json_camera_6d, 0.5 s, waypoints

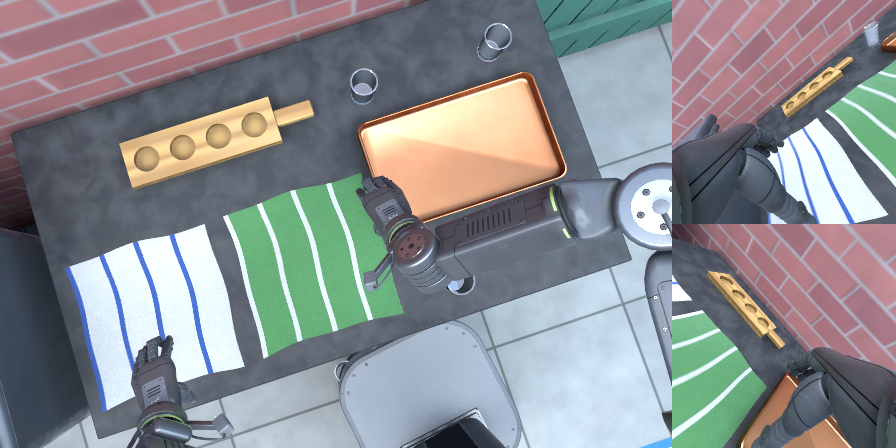R 66 -15 974, 0 9 100, -46 -89 8, 81, tips 13 -9 104, 18 88 105, 3 89 105, -11 89 102, -24 87 86. L -245 227 904, 0 9 100, 44 89 -8, 81, tips 13 9 104, 18 -88 105, 3 -89 105, -11 -89 102, -24 -87 86. Base. Camera 1125, 0 -9 -100
{"right": {"position": [0.066, -0.015, 0.974], "rotation": [-0.889, 0.456, -0.035, -0.458, -0.886, 0.078], "gripper": 0.081, "thumb": [0.013, -0.009, 0.104], "index": [0.018, 0.088, 0.105], "middle": [0.003, 0.089, 0.105], "ring": [-0.011, 0.089, 0.102], "little": [-0.024, 0.087, 0.086]}, "left": {"position": [-0.245, 0.227, 0.904], "rotation": [0.898, -0.438, 0.035, 0.439, 0.895, -0.079], "gripper": 0.081, "thumb": [0.013, 0.009, 0.104], "index": [0.018, -0.088, 0.105], "middle": [0.003, -0.089, 0.105], "ring": [-0.011, -0.089, 0.102], "little": [-0.024, -0.087, 0.086]}, "base": [0.000, 0.000, 0.000]}

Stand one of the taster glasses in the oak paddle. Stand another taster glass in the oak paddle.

{"right": {"position": [0.179, 0.008, 0.991], "rotation": [-0.762, 0.646, -0.057, -0.648, -0.758, 0.068], "gripper": 0.068, "thumb": [0.013, 0.000, 0.105], "index": [0.018, 0.079, 0.105], "middle": [0.003, 0.080, 0.105], "ring": [-0.010, 0.079, 0.102], "little": [-0.023, 0.080, 0.090]}, "left": {"position": [-0.133, 0.196, 0.928], "rotation": [0.964, -0.266, 0.023, 0.267, 0.960, -0.087], "gripper": 0.068, "thumb": [0.013, 0.000, 0.105], "index": [0.018, -0.079, 0.105], "middle": [0.003, -0.080, 0.105], "ring": [-0.010, -0.079, 0.102], "little": [-0.023, -0.080, 0.090]}, "base": [0.000, 0.000, 0.000]}
